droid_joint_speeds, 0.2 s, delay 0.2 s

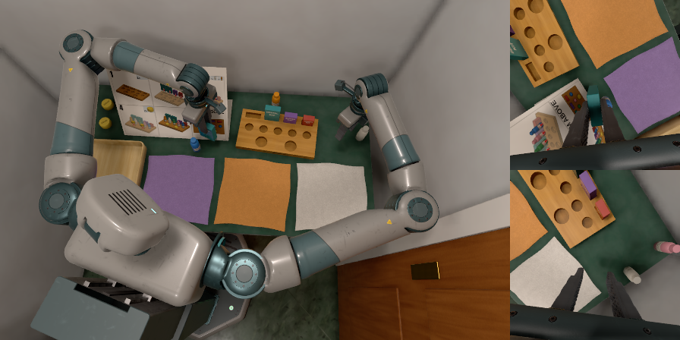R joints 95 54 -87 92 -87 96 -23, 633 -389 172, 0 1 -100, 87 -49 0, 46. L joints 98 27 -86 120 -80 93 -2, 479 66 184, -1 1 -100, -100 10 1, 21. Torso joints 632. Base. Camera 57 -270 1161, 32 12 -94, 35 -94 0

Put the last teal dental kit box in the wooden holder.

[-0.02, -0.09, -0.01, -0.30, -0.05, -0.01, 0.43, 0.62, -0.06, -0.41, -0.06, -0.65, -0.08, -0.02, 0.06, 0.86, 0.000, 0.000, 0.000, 0.00]
